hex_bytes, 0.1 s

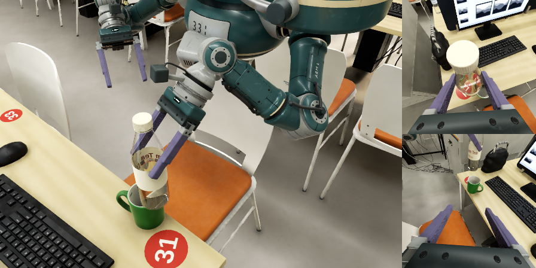R -197 459 717, 25 65 -72, -94 -1 -33, 80. L -105 439 411, -57 71 -42, -60 0 80, 59. Camera 1442, -1 67 74, 100 1 0

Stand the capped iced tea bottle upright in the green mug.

8008008008008008000007D989582B800800800549
